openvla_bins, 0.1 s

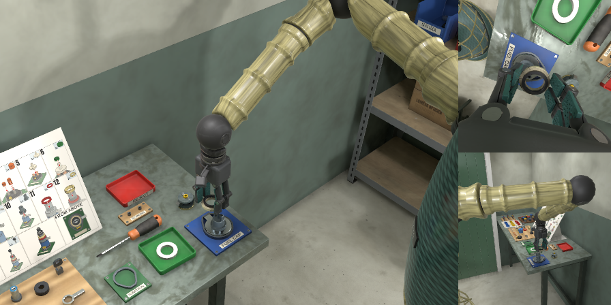R -46 126 1545, -4 76 64, -76 -44 48, 54. Camera 1201, 4 -76 -64

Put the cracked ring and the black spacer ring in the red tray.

112 122 134 129 110 112 115
